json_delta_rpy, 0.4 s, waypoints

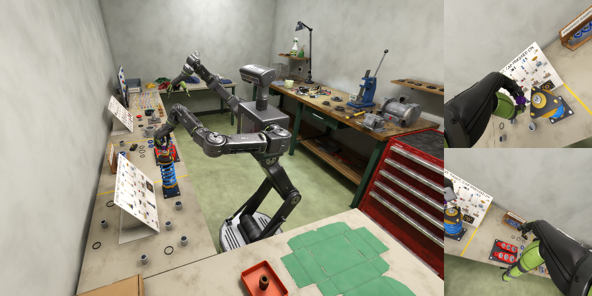R 400 -361 524, 0 0 -100, 98 -20 0, 96, tips 15 -13 123, 24 106 124, 6 106 125, -10 41 66, -22 39 60. L 553 -94 340, -1 1 -100, -100 2 1, 14, tips 15 -30 125, 24 -59 125, 6 -59 126, -10 -42 56, -22 -42 51. Base. Camera 607 951 929, -30 -80 -51, -94 35 0

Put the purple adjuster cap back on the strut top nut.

{"right": {"position": {"x": -0.1, "y": 0.7, "z": 0.2}, "rotation": {"roll": -0.1, "pitch": 0.0, "yaw": 0.0}, "thumb": {"thumb_x": 0.1, "thumb_y": 0.1, "thumb_z": -0.3}, "index": {"index_x": -0.1, "index_y": -0.3, "index_z": -0.4}, "middle": {"middle_x": -0.1, "middle_y": -0.2, "middle_z": -0.3}, "ring": {"ring_x": 0.0, "ring_y": 0.2, "ring_z": -0.5}, "little": {"little_x": 0.3, "little_y": 0.0, "little_z": 0.1}}, "left": {"position": {"x": -2.9, "y": -28.6, "z": -7.9}, "rotation": {"roll": -0.1, "pitch": -0.3, "yaw": 0.0}, "grip": 0.00, "thumb": {"thumb_x": 1.9, "thumb_y": -15.8, "thumb_z": -4.8}, "index": {"index_x": -1.8, "index_y": 8.2, "index_z": -2.9}, "middle": {"middle_x": -0.5, "middle_y": 7.5, "middle_z": -3.2}, "ring": {"ring_x": 0.0, "ring_y": 0.2, "ring_z": 0.1}, "little": {"little_x": 0.4, "little_y": 0.0, "little_z": -0.1}}, "base": {"forward": 0.0, "left": -0.1, "turn_left": 0.0}}
